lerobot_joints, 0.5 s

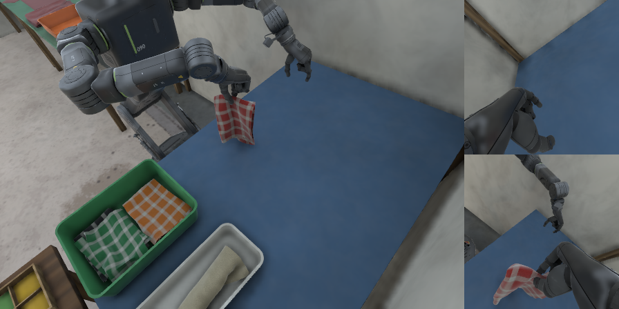R joints 98 24 -84 72 116 -71 -44, 536 -20 219, 0 -1 -100, 0 100 -1, 0, tips 14 32 124, 17 48 124, 7 44 65, -10 42 57, -22 41 52. L joints 72 57 -69 100 50 -71 54, 561 313 105, 0 0 -100, -98 -17 0, 42, tips 15 -8 124, 15 -86 125, 6 -44 74, -10 -41 66, -21 -39 59. Torso joints 270. Base. Camera 997 -452 740, -48 39 -79, 74 66 -12
{"right_j1.pos": 97.7, "right_j2.pos": 23.6, "right_j3.pos": -84.4, "right_j4.pos": 71.9, "right_j5.pos": 116.1, "right_j6.pos": -70.6, "right_j7.pos": -44.1, "right_grip.pos": 0, "right_thumb_x.pos": 14.5, "right_thumb_y.pos": 32.5, "right_thumb_z.pos": 124.4, "right_index_x.pos": 17.2, "right_index_y.pos": 47.6, "right_index_z.pos": 124.4, "right_middle_x.pos": 6.6, "right_middle_y.pos": 44.1, "right_middle_z.pos": 65.0, "right_ring_x.pos": -10.4, "right_ring_y.pos": 42.3, "right_ring_z.pos": 57.2, "right_little_x.pos": -21.6, "right_little_y.pos": 40.9, "right_little_z.pos": 52.4, "left_j1.pos": 71.6, "left_j2.pos": 57.4, "left_j3.pos": -69.1, "left_j4.pos": 100.1, "left_j5.pos": 49.7, "left_j6.pos": -70.9, "left_j7.pos": 54.1, "left_grip.pos": 43, "left_thumb_x.pos": 14.8, "left_thumb_y.pos": -8.1, "left_thumb_z.pos": 124.0, "left_index_x.pos": 15.2, "left_index_y.pos": -85.6, "left_index_z.pos": 125.2, "left_middle_x.pos": 6.1, "left_middle_y.pos": -43.9, "left_middle_z.pos": 73.8, "left_ring_x.pos": -9.8, "left_ring_y.pos": -40.6, "left_ring_z.pos": 65.7, "left_little_x.pos": -21.4, "left_little_y.pos": -38.6, "left_little_z.pos": 59.3, "t1.pos": 270.0, "forward.pos": 0.0, "left.pos": 0.0, "turn_left.pos": 0.0}

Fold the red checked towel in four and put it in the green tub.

{"right_j1.pos": 97.8, "right_j2.pos": 23.7, "right_j3.pos": -84.4, "right_j4.pos": 72.1, "right_j5.pos": 116.1, "right_j6.pos": -70.6, "right_j7.pos": -44.0, "right_grip.pos": 0, "right_thumb_x.pos": 15.4, "right_thumb_y.pos": 41.2, "right_thumb_z.pos": 122.1, "right_index_x.pos": 18.3, "right_index_y.pos": 40.1, "right_index_z.pos": 121.2, "right_middle_x.pos": 6.5, "right_middle_y.pos": 44.1, "right_middle_z.pos": 64.9, "right_ring_x.pos": -10.6, "right_ring_y.pos": 42.6, "right_ring_z.pos": 56.7, "right_little_x.pos": -21.1, "right_little_y.pos": 40.8, "right_little_z.pos": 52.7, "left_j1.pos": 71.7, "left_j2.pos": 57.5, "left_j3.pos": -69.0, "left_j4.pos": 100.3, "left_j5.pos": 49.7, "left_j6.pos": -71.0, "left_j7.pos": 54.2, "left_grip.pos": 44, "left_thumb_x.pos": 14.7, "left_thumb_y.pos": -8.2, "left_thumb_z.pos": 124.0, "left_index_x.pos": 15.2, "left_index_y.pos": -85.6, "left_index_z.pos": 125.2, "left_middle_x.pos": 6.1, "left_middle_y.pos": -43.2, "left_middle_z.pos": 73.1, "left_ring_x.pos": -9.8, "left_ring_y.pos": -40.6, "left_ring_z.pos": 65.3, "left_little_x.pos": -21.1, "left_little_y.pos": -38.6, "left_little_z.pos": 59.4, "t1.pos": 270.0, "forward.pos": 0.0, "left.pos": 0.0, "turn_left.pos": 0.0}
